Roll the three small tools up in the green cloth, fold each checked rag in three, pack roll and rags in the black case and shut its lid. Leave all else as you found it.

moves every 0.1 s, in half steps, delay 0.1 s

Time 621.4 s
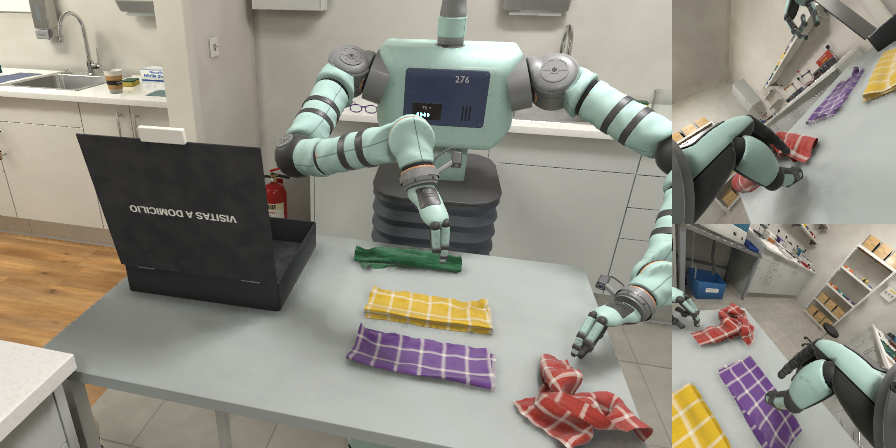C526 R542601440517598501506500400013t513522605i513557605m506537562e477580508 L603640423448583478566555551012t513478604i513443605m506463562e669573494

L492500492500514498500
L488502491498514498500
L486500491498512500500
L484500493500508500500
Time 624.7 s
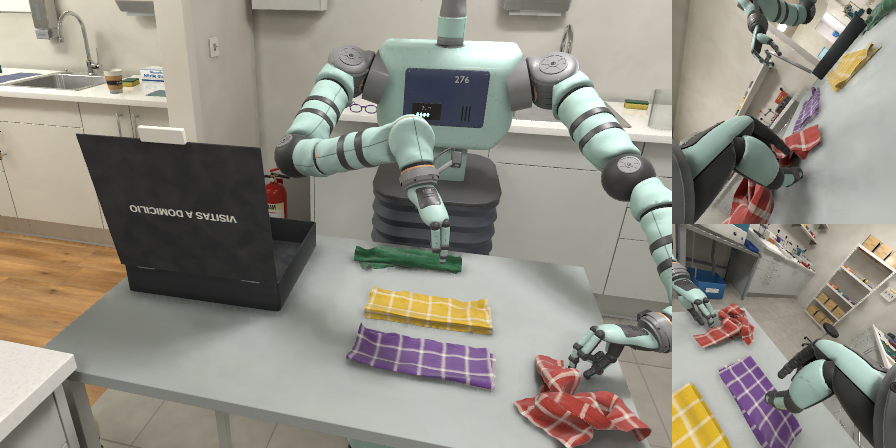C526 R542601440517598501506500400013t513522605i513557605m506537562e477580508 L600641414446583487584555504012t513478604i513443605m506463562e637581480

hold
hold
L496496504
L494494504
L490494503
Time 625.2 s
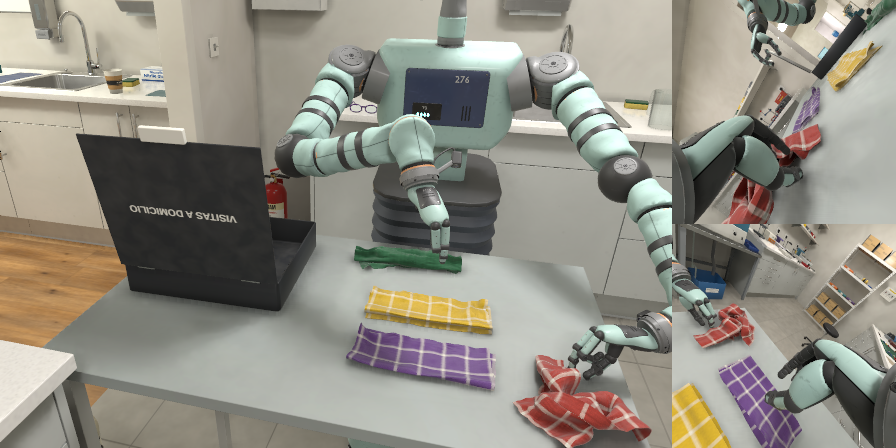C526 R542601440517598501506500400013t513522605i513557605m506537562e477580508 L599641414446583487584555504012t513478604i513443605m506463562e636581480

L486494503
L484492503
L484492503
L482492503
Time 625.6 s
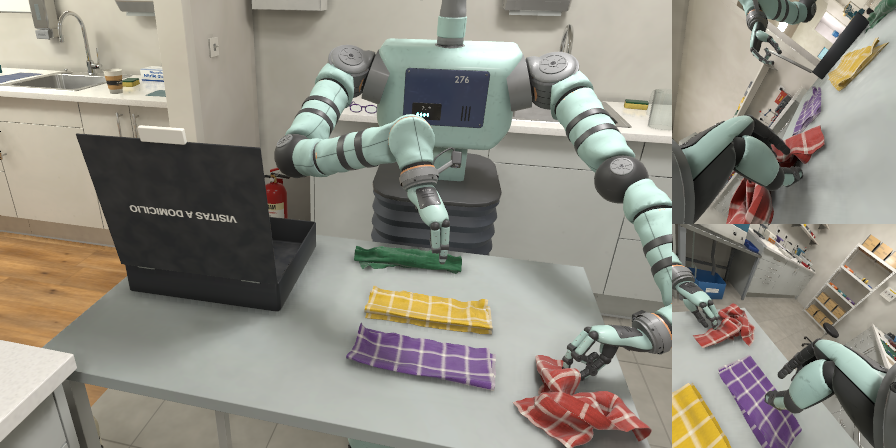C526 R542601440517598501506500400013t513522605i513557605m506537562e477580508 L596641413446583487584555504012t513478604i513443605m506463562e634581480

L480492503
L482492505
L481492509
L481492509
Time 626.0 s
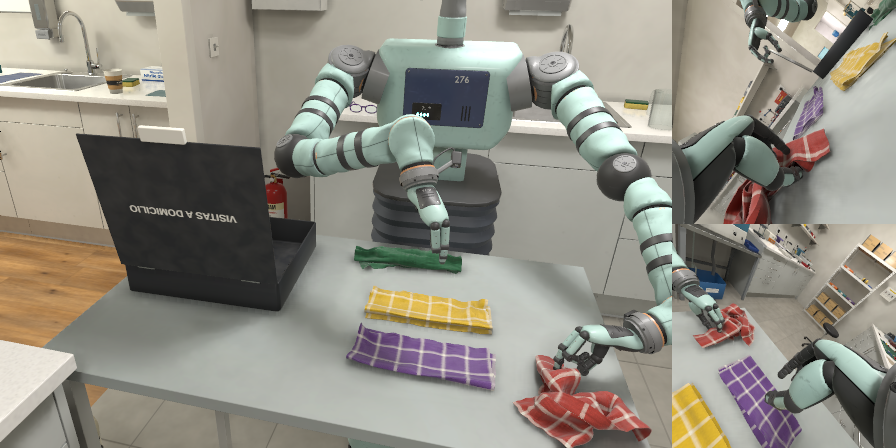C526 R542601440517598501506500400013t513522605i513557605m506537562e477580508 L592640413446583487584555504012t513478604i513443605m506463562e636579479

L483494509
L483494509
L485494509
L490494507
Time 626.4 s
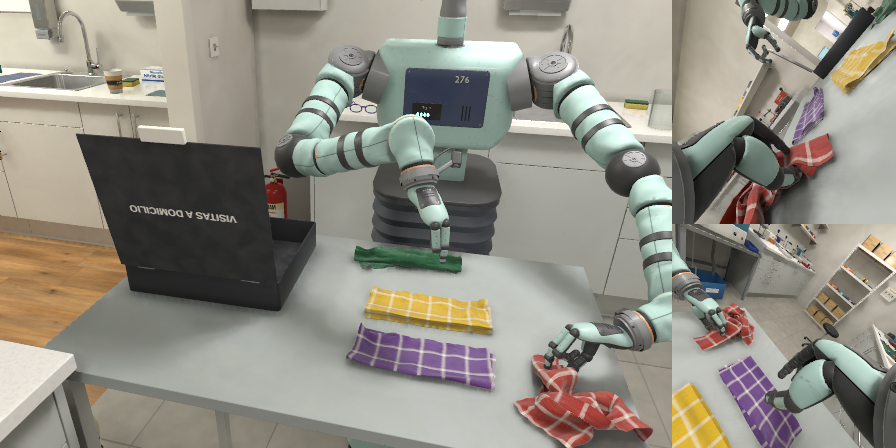C526 R542601440517598501506500400013t513522605i513557605m506537562e477580508 L589640414446583487584555504012t513478604i513443605m506463562e639577479

L494496506
L496496506
hold
hold
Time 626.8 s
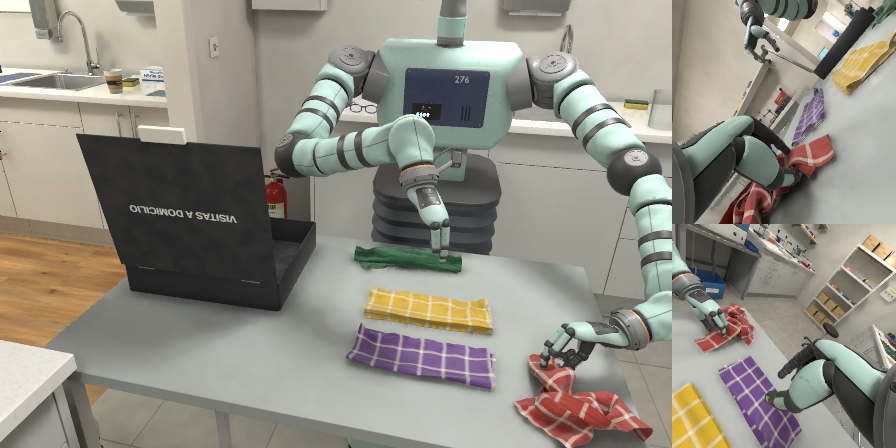C526 R542601440517598501506500400013t513522605i513557605m506537562e477580508 L588640414446583487584555504012t513478604i513443605m506463562e639577479

hold
hold
hold
L498494506
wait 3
L498494504
L498490504
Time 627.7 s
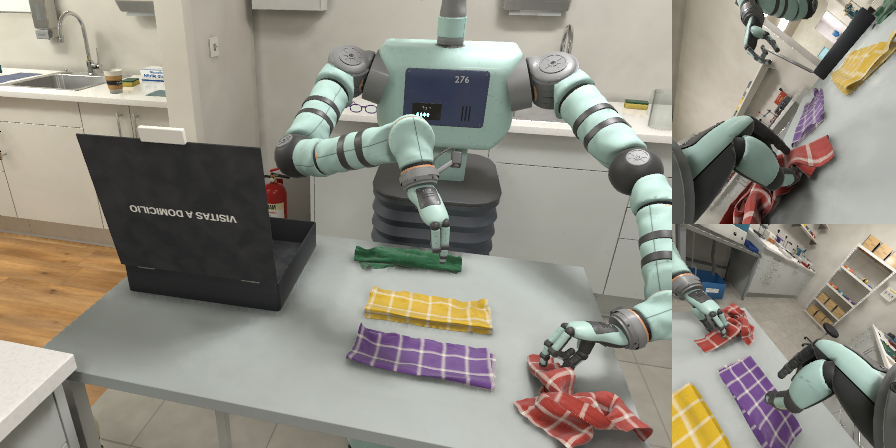C526 R542601440517598501506500400013t513522605i513557605m506537562e477580508 L588640414446583487584555504012t513478604i513443605m506463562e640577479

L498488504
L496486504
L494484504
L494484506
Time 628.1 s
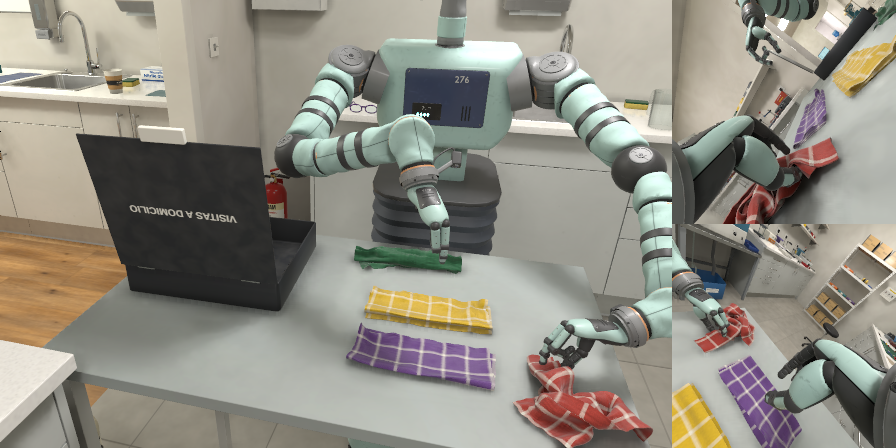C526 R542601440517598501506500400013t513522605i513557605m506537562e477580508 L587638414446583487584555504012t513478604i513443605m506463562e641575479

L494484508
L494484506
L496488506
L498490504
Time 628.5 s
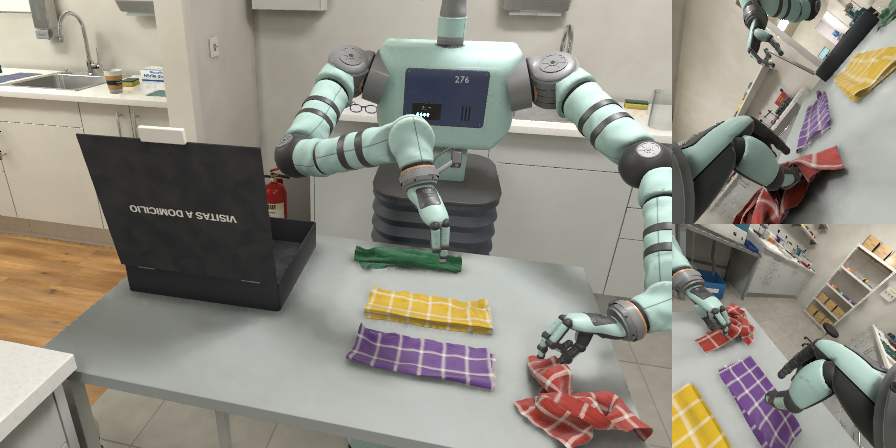C526 R542601440517598501506500400013t513522605i513557605m506537562e477580508 L586635415446583487584555504012t513478604i513443605m506463562e644573479

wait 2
L498496504
hold
Lt500498500i500502500
Lt500496500i500504500
L498498504t500496500
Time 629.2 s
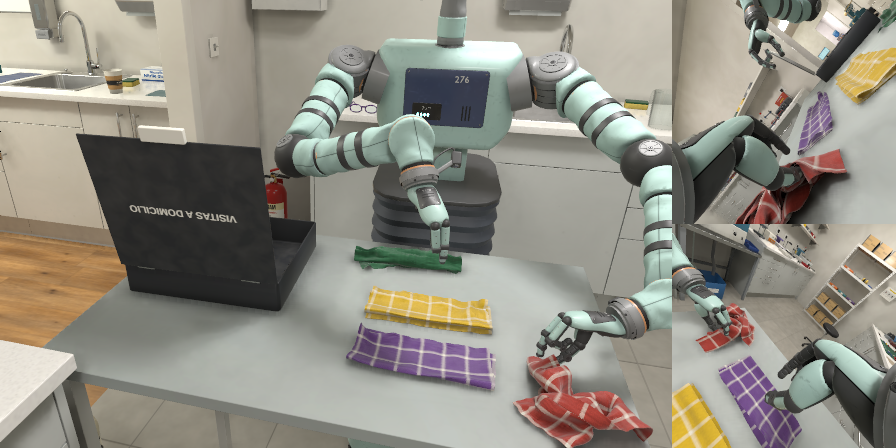C526 R542601440517598501506500400013t513522605i513557605m506537562e477580508 L586635415446583487584555504011t513477604i513444605m506463562e644573479

Lt500496500i500504500
L498498504t500496500i500504500
Li501504500
L498498504t500496500i501504500
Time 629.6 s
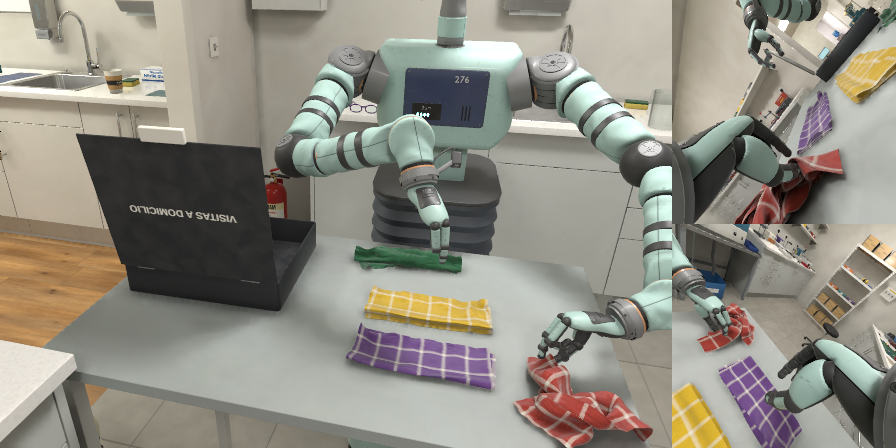C526 R542601440517598501506500400013t513522605i513557605m506537562e477580508 L586635415446583487584555504004t513472604i513449605m506463562e644573479

Lt500496500i501504500
L500498504t500496500i500504500
L502498504t500496500i500504500
Lt500496500i500504500
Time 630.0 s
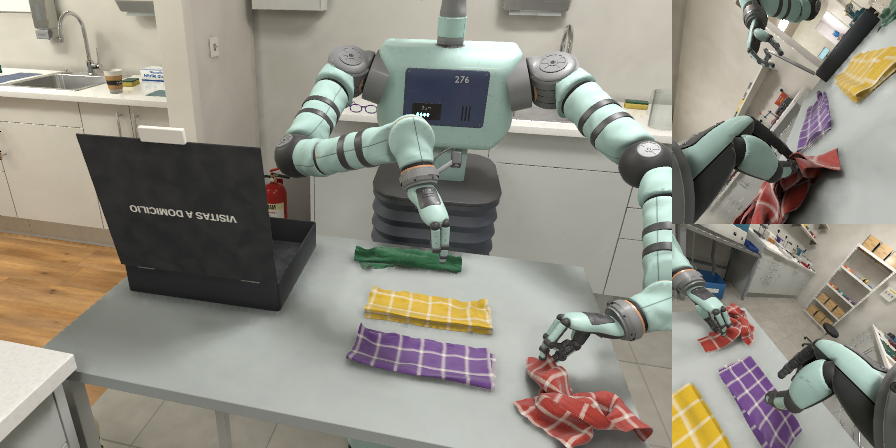C526 R542601440517598501506500400013t513522605i513557605m506537562e477580508 L586636415446583487584555504000t513468604i514454605m506463562e643574479

Lt500496500i501505499
L500496504t500495500i501506499
Lt500493499
Lt500492499i501506498
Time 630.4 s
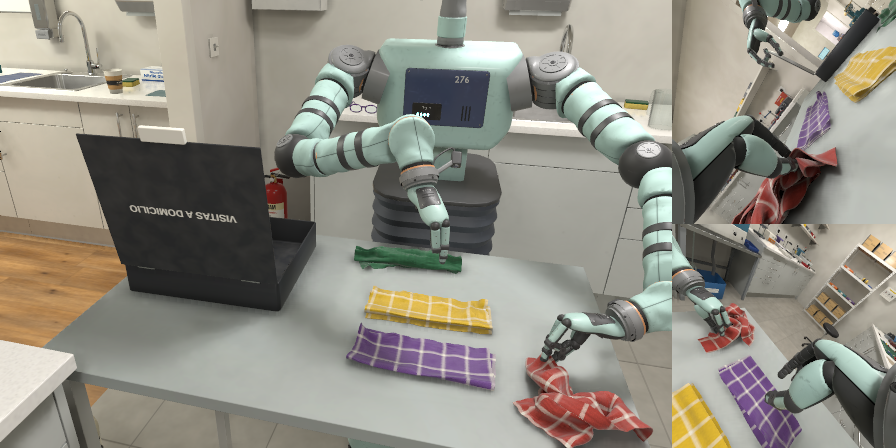C526 R542601440517598501506500400013t513522605i513557605m506537562e477580508 L586636415446583487584555504000t513467606i514455606m506463562e644574479

Lt500493498
Lt501489496i502510496m500500499
Lt501485495i502515495m500500497
hold
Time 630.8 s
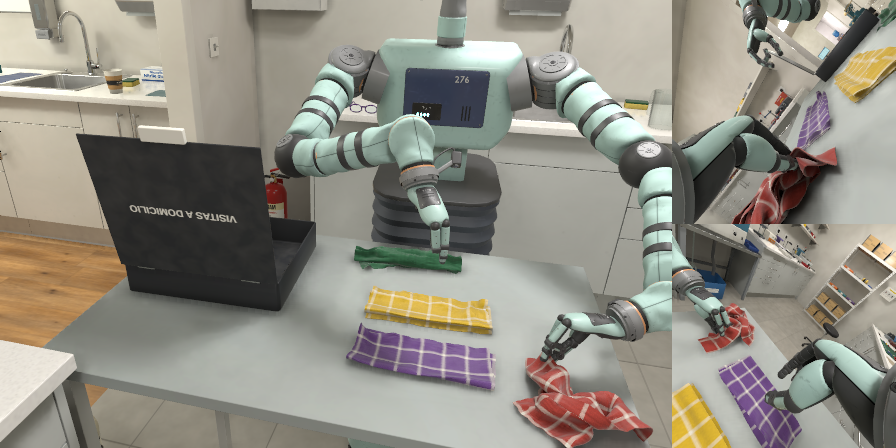C526 R542601440517598501506500400013t513522605i513557605m506537562e477580508 L586636415446583487584555504000t513466606i514454606m506463561e644574479

Lm500500497
Lm500500497
R500496504
R502492504500496502500 L500490504500500498500m500500497
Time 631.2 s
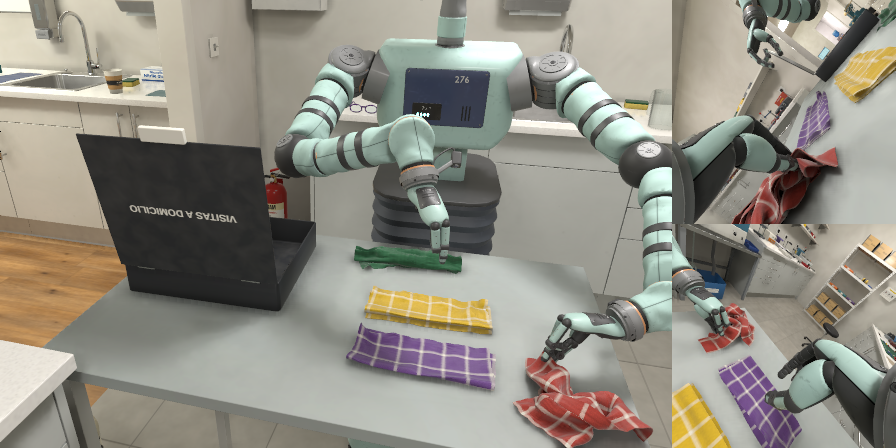C526 R542601440517598501506500400013t513522605i513557605m506537562e477580508 L586636415446583487584555504000t513467606i514456606m506463557e644574479

R502490506500492504500 L500482502500500496500
R503486510498488508500 L500476502500498494500m500500498
R505482512495484510500 L500472502502498494500m500500498
R507478512495480514500 L502466502502500492500
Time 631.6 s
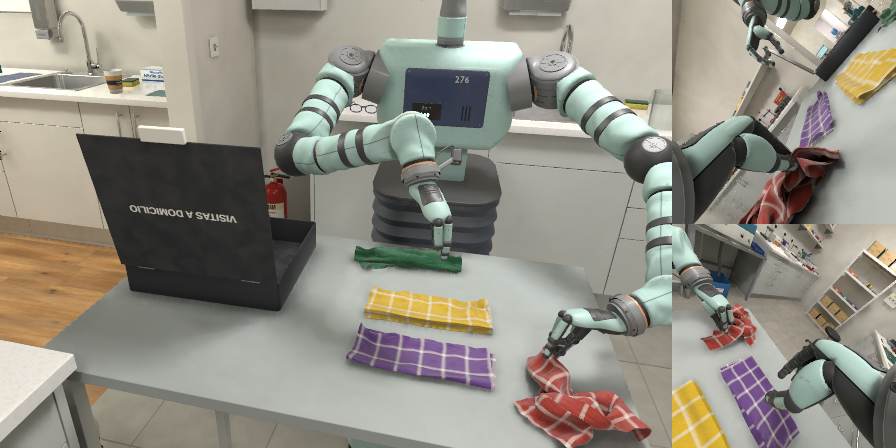C526 R543599441513599500513499401013t513522605i513557605m506537562e477578507 L587633415449585487585552505000t513467606i514456606m506463554e647569479

R507474514495476516500 L502460502503500490500m500499498
R507472516495474516500 L502458500503500490500
R507472516495474516500 L500458500503500490500
R507474516497476516500 L500458500503500490500
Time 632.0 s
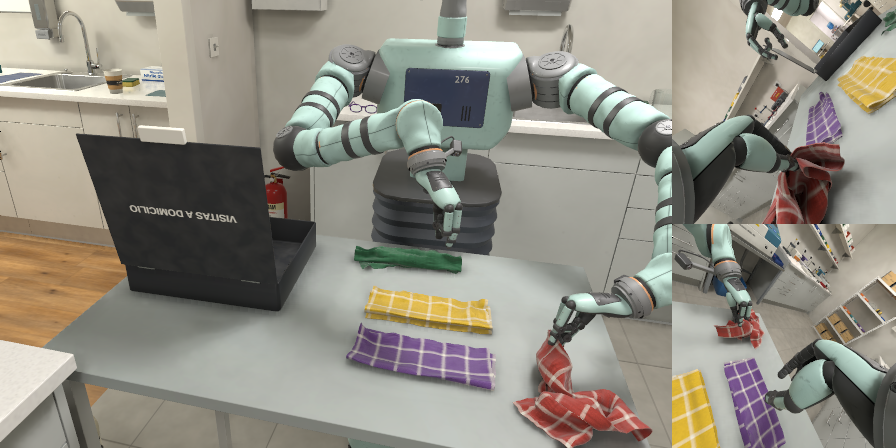C526 R544594444501600498531498405013t513522605i513557605m506537562e477573505 L587625414455589488589546507000t513467606i514456606m506462552e650560478

R509474517495476516500 L500458500503498490500
R509476517495476516500 L500456500503498490500
R509474517493474514500 L500454502503500490500e496454494
R511474517491474514500 L498452504503498490500
